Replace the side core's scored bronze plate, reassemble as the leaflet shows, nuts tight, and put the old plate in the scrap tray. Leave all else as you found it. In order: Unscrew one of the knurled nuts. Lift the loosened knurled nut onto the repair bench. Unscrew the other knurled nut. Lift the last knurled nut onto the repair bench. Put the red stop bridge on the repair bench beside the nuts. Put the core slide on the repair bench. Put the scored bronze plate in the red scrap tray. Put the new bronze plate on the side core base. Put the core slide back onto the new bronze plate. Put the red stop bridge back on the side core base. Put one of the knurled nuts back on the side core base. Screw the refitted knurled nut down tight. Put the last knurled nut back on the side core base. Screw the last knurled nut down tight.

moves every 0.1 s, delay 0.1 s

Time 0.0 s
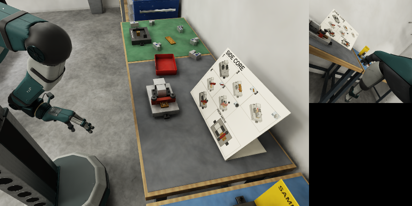C546 R423654358546588490584453472096t515488623i521606624m504606625e433557351

hold
Rm500498500
Ri498500500m500481499
Ri496500500m500456485
Ri495500500m501445462
Rm502460457
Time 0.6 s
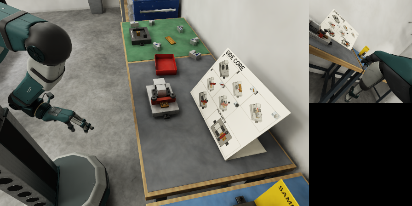C546 R423654358546588490584453472085t515488623i518605624m504572617e433557351

Ri498500500m502483469
Rm501496487
Rm500499493
Rt500501500i500499500
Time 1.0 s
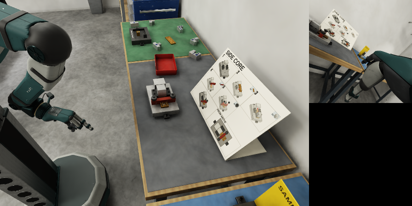C546 R423654358546588490584453472072t515488623i516605624m506544578e433557351

R507498505500497500500t500512501i500489501m500500497
R517494513499493499500t500514501i500488501
R528489522499489498500t500514501i500485501
R537486530499486498500t500513500i500486500
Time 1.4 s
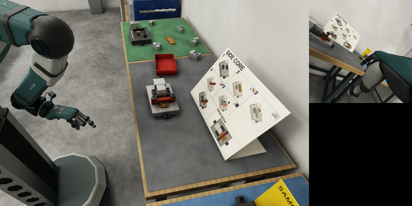C546 R427652362548588493585452478054t515500624i516594625m506544575e435555354

R543485534499486498500t500513500i500487500
R544486535499486497500t500507500i500494500
R543487537499487497500t500514499i500488499m500500498
R543489538499488497500t500503500i500496500m500499500
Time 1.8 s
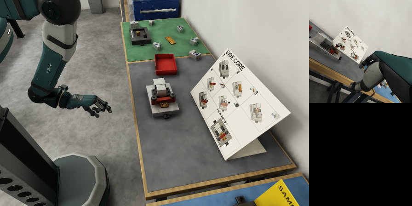C546 R445646376552586501586449496034t515513624i516580625m506544574e438541370

R543491539499489497500t500502500m500500501
R543493540499490497500m500500501
R541494540500491497500
R540495539500491497500i499501500
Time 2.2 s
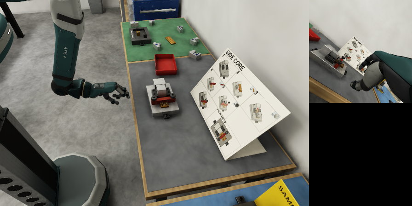C546 R465643394555583509582445511028t515517624i516576625m506544575e437529386

R536496535500493497500
R530497530500494497500
R519498520
R508499509
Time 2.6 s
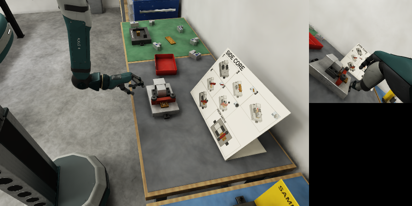C546 R478641406557581513579442518028t515517624i515577625m506544575e436527392

hold
R500499500500500500500
hold
hold
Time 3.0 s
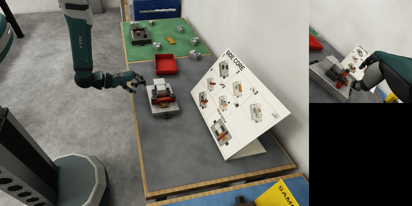C546 R479641407557581514579442519028t515517624i515577625m506544575e435527393

hold
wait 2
R507506501507503507500
R515512502513507515500
R520514502516510518500
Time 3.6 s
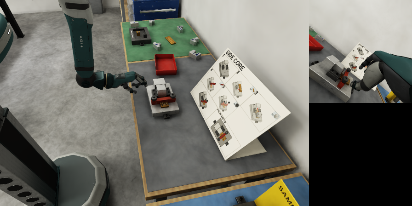C546 R480643408552584517583446512028t515517624i515577625m506544575e435526393

R520514502516511518500
R519514503516512518500
R518514503515512518500
R518514502515513518500
